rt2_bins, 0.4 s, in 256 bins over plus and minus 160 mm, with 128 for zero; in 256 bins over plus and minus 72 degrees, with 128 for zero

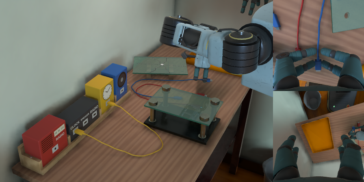R 363 -394 1078, 0 0 -100, 0 100 0, 112, tips 19 -66 131, 19 66 131, -19 66 131, -19 -66 131. L 405 -104 812, 2 1 -100, 52 -85 0, 8, tips 19 12 109, 19 -12 109, -19 -15 111, -19 14 111. Base. Camera -352 1058 1599, 60 -61 -52, -71 -70 1

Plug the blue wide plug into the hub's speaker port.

0 128 128 128 128 128 128 0 128 128 128 128 128 128 128 128 128 128 128 128 151 148 147 128 128 170 238 128 128 128 128 128 128 128 130 126 128 127 126 128 128 128
